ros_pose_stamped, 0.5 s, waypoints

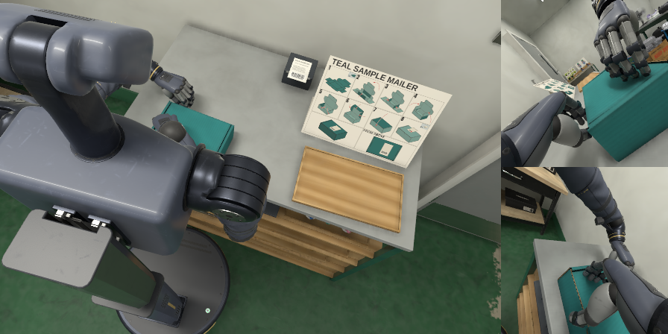R 358 83 909, 6 5 -100, 78 62 8, 72, tips 15 3 124, 21 91 125, 4 88 125, -12 92 122, -28 93 108. L 526 73 880, -12 -49 -87, 20 84 -50, 11, tips 15 -34 125, 21 -60 126, 4 -60 126, -13 -60 122, -28 -62 109. Base. Camera -165 -256 1856, 47 3 -88, 24 -97 10
right_pose: {position: {x: 0.3579, y: 0.0833, z: 0.9094}, orientation: {x: 0.436, y: 0.899, z: 0.035, w: 0.017}}
right_gripper: {position: 0.0723}
right_thumb: {thumb_x: 0.0149, thumb_y: 0.0027, thumb_z: 0.1245}
right_index: {index_x: 0.0212, index_y: 0.0914, index_z: 0.1254}
right_middle: {middle_x: 0.0043, middle_y: 0.0885, middle_z: 0.1247}
right_ring: {ring_x: -0.0123, ring_y: 0.0917, ring_z: 0.1219}
right_little: {little_x: -0.0277, little_y: 0.0933, little_z: 0.1077}
left_pose: {position: {x: 0.5264, y: 0.0731, z: 0.8799}, orientation: {x: -0.111, y: -0.960, z: 0.256, w: 0.030}}
left_gripper: {position: 0.0110}
left_thumb: {thumb_x: 0.0155, thumb_y: -0.0338, thumb_z: 0.1250}
left_index: {index_x: 0.0208, index_y: -0.0597, index_z: 0.1257}
left_middle: {middle_x: 0.0035, middle_y: -0.0599, middle_z: 0.1256}
left_ring: {ring_x: -0.0125, ring_y: -0.0602, ring_z: 0.1217}
left_little: {little_x: -0.0278, little_y: -0.0625, little_z: 0.1095}
base: {forward: 0.0000, left: 0.0000, turn_left: 0.000}

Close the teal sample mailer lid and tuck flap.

right_pose: {position: {x: 0.3559, y: 0.0633, z: 0.9080}, orientation: {x: 0.461, y: 0.887, z: 0.032, w: 0.016}}
right_gripper: {position: 0.0746}
right_thumb: {thumb_x: 0.0143, thumb_y: 0.0029, thumb_z: 0.1244}
right_index: {index_x: 0.0211, index_y: 0.0917, index_z: 0.1254}
right_middle: {middle_x: 0.0043, middle_y: 0.0924, middle_z: 0.1261}
right_ring: {ring_x: -0.0122, ring_y: 0.0923, ring_z: 0.1218}
right_little: {little_x: -0.0273, little_y: 0.0929, little_z: 0.1080}
left_pose: {position: {x: 0.5232, y: 0.0435, z: 0.8798}, orientation: {x: -0.135, y: -0.957, z: 0.256, w: 0.037}}
left_gripper: {position: 0.0107}
left_thumb: {thumb_x: 0.0154, thumb_y: -0.0340, thumb_z: 0.1249}
left_index: {index_x: 0.0209, index_y: -0.0591, index_z: 0.1249}
left_middle: {middle_x: 0.0035, middle_y: -0.0596, middle_z: 0.1256}
left_ring: {ring_x: -0.0126, ring_y: -0.0602, ring_z: 0.1217}
left_little: {little_x: -0.0279, little_y: -0.0624, little_z: 0.1095}
base: {forward: 0.0056, left: 0.0001, turn_left: 0.038}
